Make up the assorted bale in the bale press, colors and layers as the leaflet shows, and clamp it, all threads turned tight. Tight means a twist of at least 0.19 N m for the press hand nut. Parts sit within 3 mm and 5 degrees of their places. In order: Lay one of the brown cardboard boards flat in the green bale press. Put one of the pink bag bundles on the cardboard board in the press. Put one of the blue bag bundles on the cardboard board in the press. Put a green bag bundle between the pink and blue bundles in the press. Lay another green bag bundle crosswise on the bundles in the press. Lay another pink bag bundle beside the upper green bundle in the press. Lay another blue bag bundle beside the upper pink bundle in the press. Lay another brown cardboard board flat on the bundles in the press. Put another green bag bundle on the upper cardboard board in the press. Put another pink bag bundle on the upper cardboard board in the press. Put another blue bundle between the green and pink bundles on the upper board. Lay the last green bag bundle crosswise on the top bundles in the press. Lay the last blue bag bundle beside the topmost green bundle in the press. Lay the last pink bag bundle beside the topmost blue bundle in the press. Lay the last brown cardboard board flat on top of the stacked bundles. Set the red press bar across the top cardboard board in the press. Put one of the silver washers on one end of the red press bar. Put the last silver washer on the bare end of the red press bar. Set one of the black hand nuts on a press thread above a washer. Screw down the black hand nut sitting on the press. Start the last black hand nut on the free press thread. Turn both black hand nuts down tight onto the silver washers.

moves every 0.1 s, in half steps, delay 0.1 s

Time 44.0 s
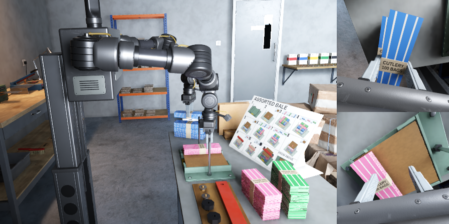C515 R551622546501600500470500405067e531521497 L533609632501600500465500406050e505509675

R564474390500568500500 L512454385501486502500
R564472390500566500500 L512456385500486500500
R562472391500566500500 L510456386500486500500
R561472389500568500500e497484439 L508456382500486500500e541470406
R562472391500566500500 L510456381500486500500e536452393
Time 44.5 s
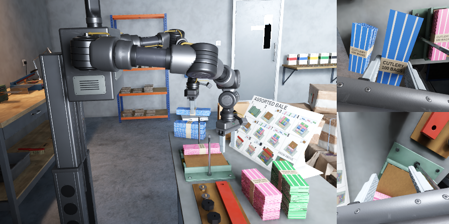C515 R566616519500600500423500436067e532519477 L536597605500600501475501403050e517503655

R562472391500566500500 L511460383500486500500e530452389
R561472394500564500500 L512466380498486501500e524470387
R558474397498562501500 L511478378498486501500e520488392
R548478416498552501500 L512490376499486498500
R534484438500538500500 L513498377499486498500
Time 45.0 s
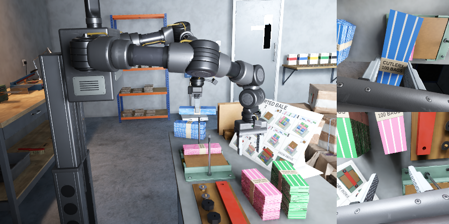C515 R581609493500600500401500485067e531517467 L539589576500600500487500401050e524495629

R519492466499522498500 L512502376499486498500
R508496485 L510502377500484500500
L510504377500486500500
R498498501500500500500 L511512378500486500500
R498500501 L509544406499490498500
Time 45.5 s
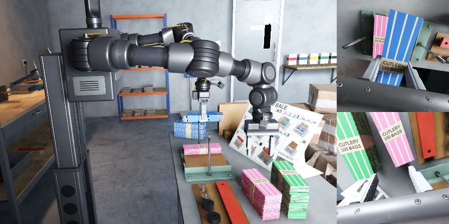C515 R586607485500600500400500504067e531517467 L542589546500600501500501400050e524498600

L506580439499492498500
L503610474
L504622494
L502624504
L500624504
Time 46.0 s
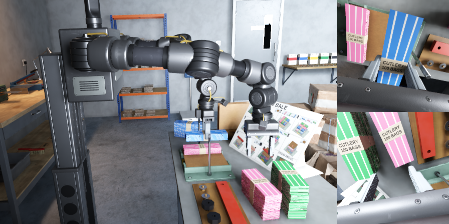C515 R586607485500600500400500504067e531517467 L543608532500600501505501400050e521513582

L499606503
L499578503
L499544503
hold
hold
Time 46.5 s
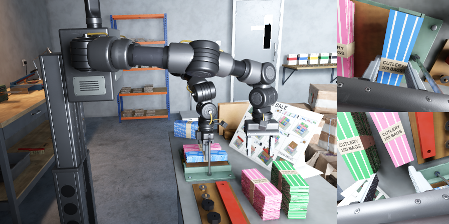C515 R586607485500600500400500504067e531517467 L543630532500600501505501400050e517530578

hold
hold
L500508500
L501516502499500498500
L500520500
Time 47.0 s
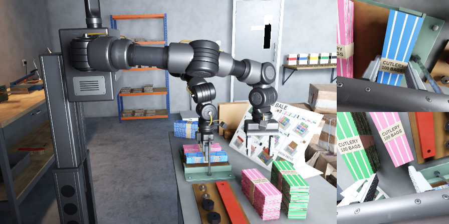C515 R586607485500600500400500504067e531517467 L543631532500600500505500400050e517530578

L503516501
hold
hold
hold
L498502501500500500517
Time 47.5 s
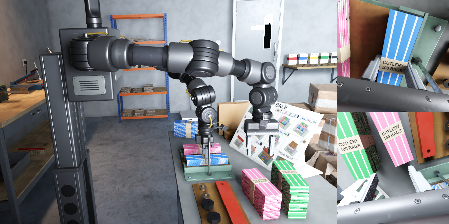C515 R586607485500600500400500504067e531517467 L543634532501600500505500400050e516533577

hold
hold
hold
L501484502
L500458504
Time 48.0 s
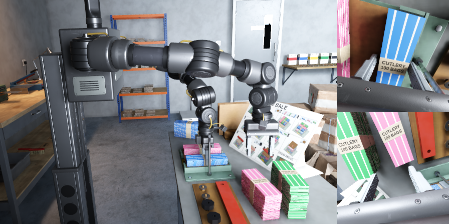C515 R586607485500600500400500504067e531517467 L543634532501600500505500400067e516533577

L495436527500498500500
L490426561500496500500
L485426592500494500500
L484428606500494500500
L481430610501494502500
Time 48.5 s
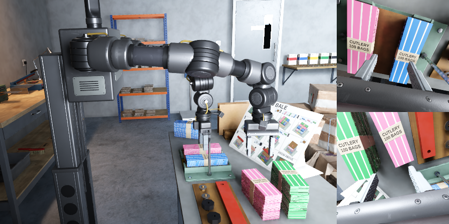C515 R586607485500600500400500504067e531517467 L541619544501600500508500400067e523522592

L481430610501494502500
L480430608501494502500
L480432608501494502500
L480432608501494502500e489432608
L481432610501494502500e481426605
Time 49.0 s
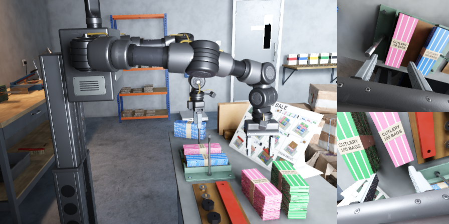C515 R586607485500600500400500504067e531517467 L537603570501600500513500401067e526510621

L481430610501492502500e473428603
L480432608
L480432608501494502500
L480432608501494502500e449444604
L482432607499494503500e439428593
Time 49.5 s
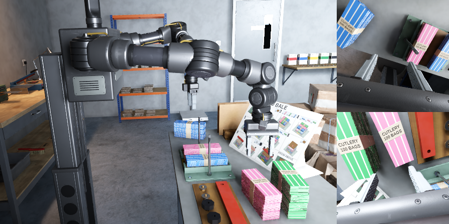C515 R586607485500600500400500504067e531517467 L533586596501600500518500402067e519494647

L482432607501494502500e433432589
L482440594501494502500e436450579
L485452574e447470564
L490470547e466482539
L497486521500498500500
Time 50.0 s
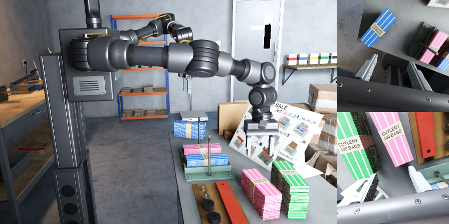C515 R586607485500600500400500504067e531517467 L529572618500600500522500402067e505481667

L501496506
hold
hold
B501500500
B509500499
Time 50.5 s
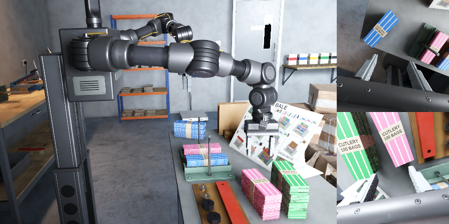C515 R586607485500600500400500504067e531517467 L529571619500600500523500403067e502480670

B523500497
B537500495
B544500494
B541500494
B530500495
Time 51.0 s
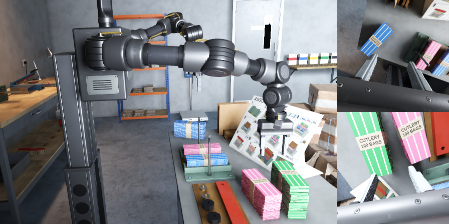C515 R601607484500600500400500505067e543517467 L545571619500600500522500402067e517480670

B513500498
hold
hold
hold
hold
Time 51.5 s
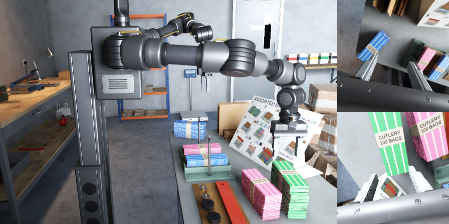C515 R608607482500600500400500506067e550515461 L553571618500600500521500402067e524479670

R485502501
hold
R524522504
R523516502
R504500500
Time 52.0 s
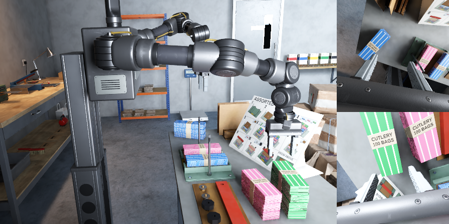C515 R606608483499600500400499506067e550517466 L552572618500600500521500402067e525480669

hold
hold
R496514497 L494498501
R509540496500498500500
R512558496 L512506501
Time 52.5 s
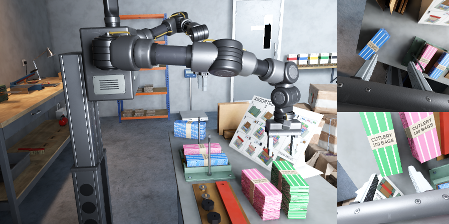C515 R605608483500600500400500506067e551517467 L550571618501600500521500402067e525480669

R507554496 L506502499
R497546499
R494534501
R496520500
hold
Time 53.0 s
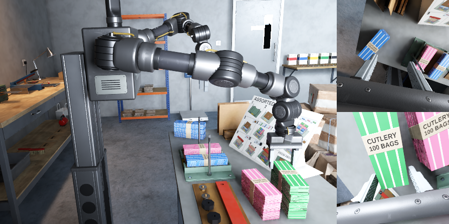C515 R606620482500600500400500505067e550526472 L551571618500600500521500402067e526480669

hold
hold
hold
R498496501500500500477
R498498501
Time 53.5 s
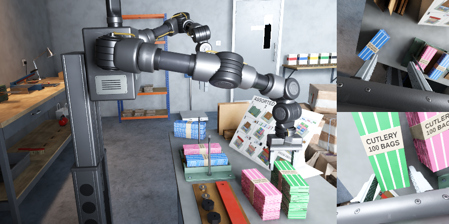C515 R606621482500600500400500505067e550527472 L551571618500600500521500402067e526480669

hold
hold
hold
hold
R499498498
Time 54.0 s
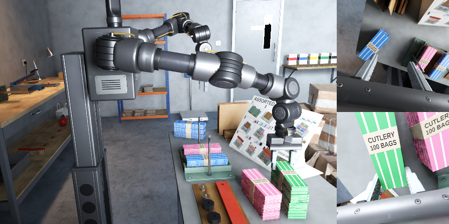C515 R606620482500600500400500505050e550527473 L551571618500600500521500402067e526480669

hold
R500484500500500500493
R500460500500500500504
R500442500
R497440499
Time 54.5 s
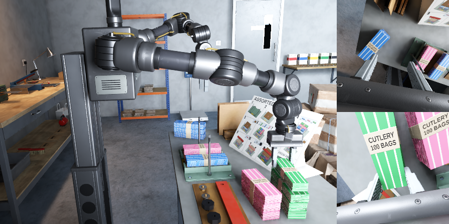C515 R606616482500600500400500505048e550524471 L551571618500600500521500402067e526480669

R498452501
R498474501
R500492500
hold
hold
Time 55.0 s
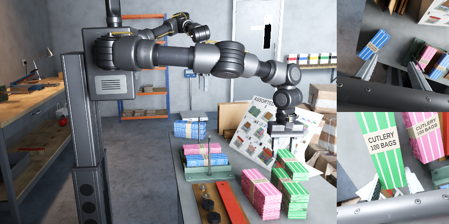C515 R606608482500600500400500505048e551518467 L551571618500600500521500402067e526480669

hold
R498498501
hold
hold
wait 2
B491500500
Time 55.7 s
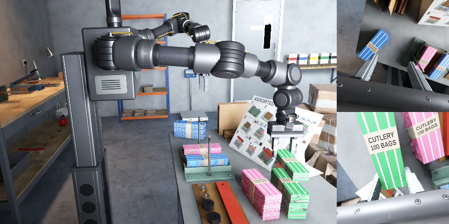C515 R606608482500600500400500505048e551518467 L551571618500600500521500402067e526480669

B475500500
R493496499499500498500 B461500500
B457500501
B463500501
B477500501
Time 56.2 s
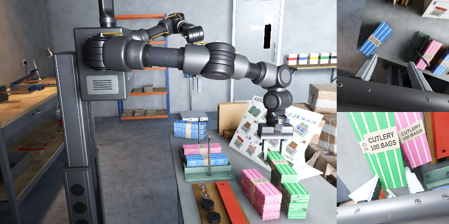C515 R594609482499600500400500505048e537518465 L539572618500600500521500402067e512480669

hold
hold
hold
hold
hold
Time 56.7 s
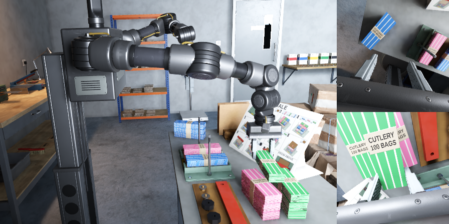C515 R589610482499600500400499505048e531518466 L534572618500600500521500402067e506480669

hold
hold
hold
hold
hold
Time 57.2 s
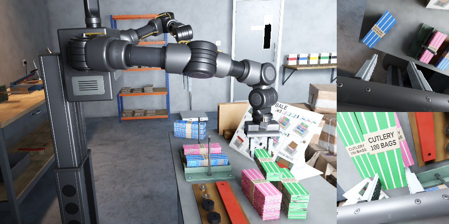C515 R585607481501600500400501505048e531518466 L529570617501600500521500402067e506480669

hold
R480486514500490500500
R457468530499476498500
R438452551499460498500e493450454
R427448565500452500500e492440462 Le500500500
